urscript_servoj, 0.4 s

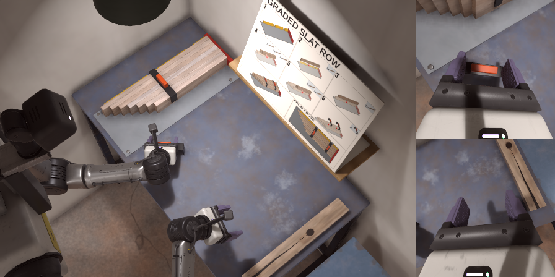R joints 31 35 -61 111 -4 -74 -111, 530 -156 146, 78 -4 -62, -5 -100 1, 72. L joints 7 0 -25 95 -49 -94 -101, 472 202 69, 38 69 -62, 88 -48 -1, 72. Torso joints 505. Camera 294 -597 1800, 16 39 -91, 89 -45 -3
servoj([0.5461, 0.6082, -1.0628, 1.9456, -0.0645, -1.2916, -1.9366]) # right
rq_move(58) # right
servoj([0.1169, -0.0004, -0.4377, 1.6573, -0.8598, -1.6454, -1.7634]) # left
rq_move(61) # left
set_torso([0.505])

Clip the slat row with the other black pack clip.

servoj([0.1165, -0.0013, -0.4337, 1.6609, -0.8522, -1.6451, -1.7665]) # left
rq_move(153) # left
